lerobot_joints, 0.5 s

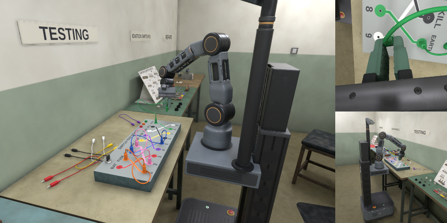R joints 26 3 122 15 70 -143, 354 -92 169, -11 33 -94, 94 33 1, 11. Torso joints 434. Base. Camera 35 958 532, 27 -90 -34, -96 -29 2
{"j1.pos": 26.0, "j2.pos": 3.1, "j3.pos": 121.9, "j4.pos": 15.1, "j5.pos": 70.0, "j6.pos": -142.6, "grip.pos": 12, "t1.pos": 433.9, "forward.pos": 0.0, "left.pos": 0.0, "turn_left.pos": 0.0}

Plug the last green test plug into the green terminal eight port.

{"j1.pos": 28.3, "j2.pos": 9.1, "j3.pos": 132.1, "j4.pos": 23.4, "j5.pos": 62.7, "j6.pos": -150.7, "grip.pos": 0, "t1.pos": 434.0, "forward.pos": 0.0, "left.pos": 0.0, "turn_left.pos": 0.0}
